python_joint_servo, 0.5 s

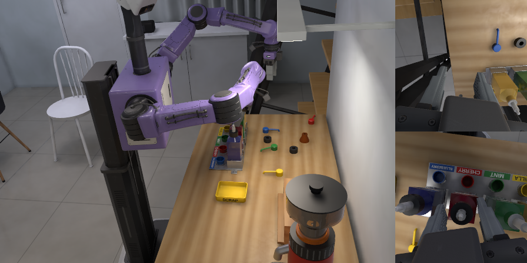R joints 99 10 83 87 -22 -116 -77, 388 38 166, -38 -7 -92, -19 98 1, 51. L joints 139 35 30 81 -20 -90 21, 570 320 233, 0 0 -100, -39 -92 0, 46. Torso joints 705. Base. Camera 370 -1279 905, -9 86 -51, 99 5 -10
right.servo_j([1.733, 0.167, 1.444, 1.512, -0.375, -2.016, -1.335])
right.gripper.move(0.051)
left.servo_j([2.419, 0.618, 0.517, 1.405, -0.353, -1.566, 0.374])
left.gripper.move(0.046)
torso.move(0.705)
base.move(0.000, 0.000, 0.000)

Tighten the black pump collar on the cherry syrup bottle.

right.servo_j([1.645, 0.130, 1.584, 1.630, -0.579, -2.249, -1.836])
left.servo_j([2.420, 0.617, 0.518, 1.403, -0.350, -1.569, 0.374])
torso.move(0.703)
